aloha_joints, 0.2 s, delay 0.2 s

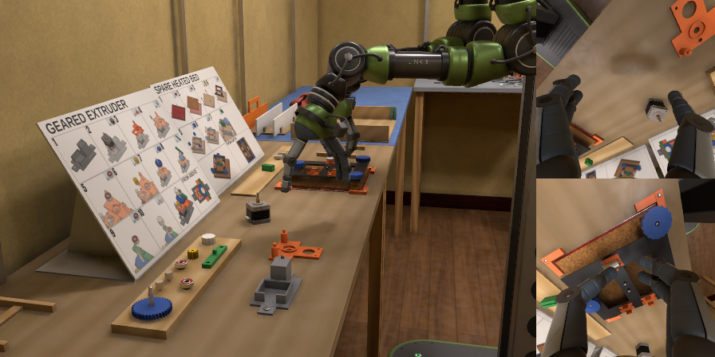R joints -37 -10 99 -31 -71 -116, 380 -48 64, -7 3 -100, -93 36 8, 28, tips 0 -21 144, 12 24 146, -12 24 146. L joints 13 -21 113 -23 -58 -142, 367 327 97, 1 0 -100, 71 71 1, 122, tips 0 70 146, 12 -69 147, -12 -69 147. Torso joints 788. Base. Camera 147 1482 444, 26 -93 -28, -97 -26 -2
[0.233, -0.367, 1.970, -0.407, -1.016, -2.477, 0.96, 0.000, 0.070, 0.146, 0.012, -0.069, 0.147, -0.012, -0.069, 0.147, -0.649, -0.168, 1.725, -0.546, -1.247, -2.023, 0.22, 0.000, -0.021, 0.144, 0.012, 0.024, 0.146, -0.012, 0.024, 0.146, 0.788, 0.000, 0.000, 0.000]

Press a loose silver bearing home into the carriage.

[0.231, -0.367, 1.975, -0.407, -1.022, -2.477, 0.96, 0.000, 0.070, 0.146, 0.012, -0.069, 0.147, -0.012, -0.069, 0.147, -0.549, -0.151, 1.750, -0.483, -1.246, -2.156, 0.37, 0.000, -0.039, 0.149, 0.012, 0.025, 0.146, -0.012, 0.024, 0.147, 0.787, 0.000, 0.000, 0.001]
